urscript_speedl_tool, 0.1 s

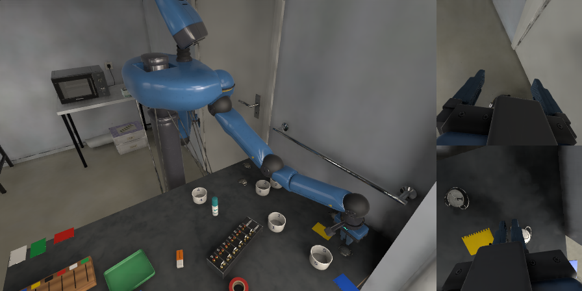R 472 757 503, 23 96 13, 48 0 -88, 12. L -229 868 1653, 3 92 39, 100 0 -7, 94. Base. Camera 1534, -1 55 84, 100 2 0

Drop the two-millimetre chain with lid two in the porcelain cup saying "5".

speedl(in_tool([-0.024, 0.001, 0.028, 0.00, 0.52, 0.00]), a=5) # right
rq_move(232) # right
speedl(in_tool([0.000, 0.000, 0.000, 0.00, 0.00, 0.00]), a=5) # left
rq_move(0) # left
set_base([0.000, 0.000, 0.00])
